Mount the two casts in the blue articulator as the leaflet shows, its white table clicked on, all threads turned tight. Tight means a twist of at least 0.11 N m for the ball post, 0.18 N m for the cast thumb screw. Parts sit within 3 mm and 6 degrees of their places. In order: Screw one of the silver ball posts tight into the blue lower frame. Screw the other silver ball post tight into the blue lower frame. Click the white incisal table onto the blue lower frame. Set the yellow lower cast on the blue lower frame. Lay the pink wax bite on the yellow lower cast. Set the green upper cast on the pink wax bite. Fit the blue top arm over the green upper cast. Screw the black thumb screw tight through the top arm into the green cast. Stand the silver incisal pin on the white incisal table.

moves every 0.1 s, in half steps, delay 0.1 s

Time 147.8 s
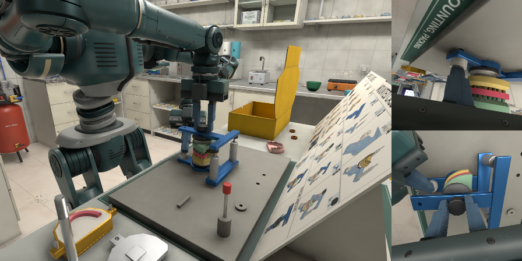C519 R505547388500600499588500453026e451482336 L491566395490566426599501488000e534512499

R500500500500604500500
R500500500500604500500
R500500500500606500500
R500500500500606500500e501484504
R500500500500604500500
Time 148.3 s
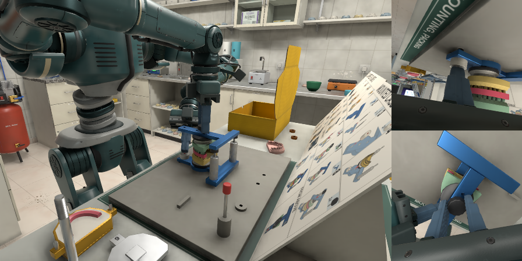C519 R505547388500600499511499401026e451481336 L491566395490566426599501488000e534512499

R500500500500604500500
R501500502500604500500
R501498502500604500500
R501498502500606500500
R500498500500604500500
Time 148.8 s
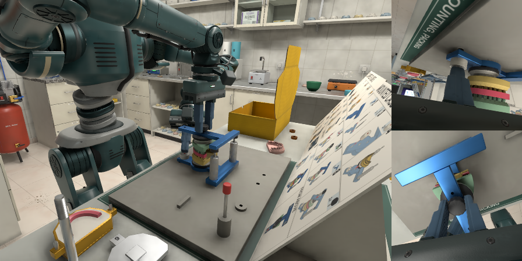C519 R505548388499600499419499441026e452477337 L491566395490566426599501488000e534512499

R500498500500606500500
R500498500500604500500
R501498502500604500500e500480507
R501498502500606500500
R501498502500582500500
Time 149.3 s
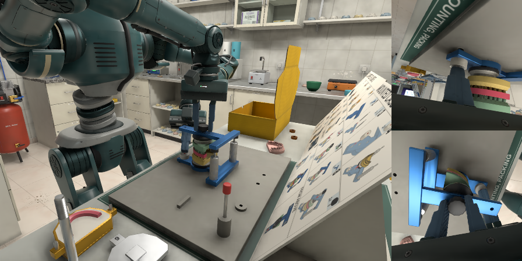C519 R505548388499600499406499534026e452473339 L491566395490566426599501488000e534512499

R503498501501540497500
hold
R503498501500500500500
R503498501500500500500
hold
